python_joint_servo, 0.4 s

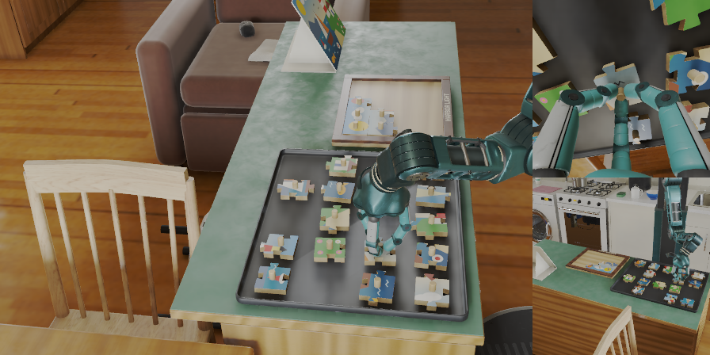R joints -27 18 94 -41 -103 -110, 473 119 32, 0 0 -100, -55 83 0, 10, tips 0 -14 152, 11 7 153, -11 7 152. Torso joints 674. Base. Camera 618 1096 879, 5 -82 -57, -100 0 -7
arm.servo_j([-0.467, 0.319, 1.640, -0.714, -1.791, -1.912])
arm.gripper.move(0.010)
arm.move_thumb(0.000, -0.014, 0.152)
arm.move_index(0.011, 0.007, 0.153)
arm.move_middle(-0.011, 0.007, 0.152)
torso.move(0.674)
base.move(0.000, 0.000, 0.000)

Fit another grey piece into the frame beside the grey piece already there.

arm.servo_j([-0.467, 0.325, 1.661, -0.719, -1.812, -1.930])
arm.gripper.move(0.000)
arm.move_thumb(0.000, -0.007, 0.149)
arm.move_index(0.004, 0.002, 0.148)
arm.move_middle(-0.004, 0.003, 0.147)
